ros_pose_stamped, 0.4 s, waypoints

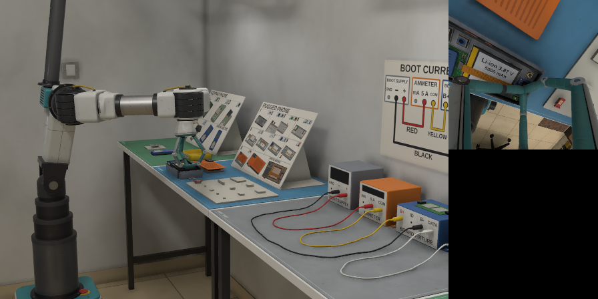R 499 -115 17, 0 -17 -99, -2 -99 17, 0, tips 0 -4 167, 5 3 168, -6 3 168. Base. Camera -232 -2102 518, 40 90 -19, 91 -41 0
pose: {position: {x: 0.4994, y: -0.1148, z: 0.0167}, orientation: {x: 0.996, y: -0.009, z: 0.000, w: 0.086}}
gripper: {position: 0.0000}
thumb: {thumb_x: 0.0000, thumb_y: -0.0042, thumb_z: 0.1670}
index: {index_x: 0.0052, index_y: 0.0030, index_z: 0.1683}
middle: {middle_x: -0.0055, middle_y: 0.0034, middle_z: 0.1682}
base: {forward: 0.0000, left: 0.0000, turn_left: 0.000}

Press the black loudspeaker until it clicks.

pose: {position: {x: 0.4988, y: -0.1154, z: 0.0025}, orientation: {x: 0.996, y: -0.008, z: -0.001, w: 0.085}}
gripper: {position: 0.0226}
thumb: {thumb_x: 0.0000, thumb_y: 0.0176, thumb_z: 0.1510}
index: {index_x: -0.0217, index_y: -0.0124, index_z: 0.1463}
middle: {middle_x: 0.0205, middle_y: -0.0120, middle_z: 0.1462}
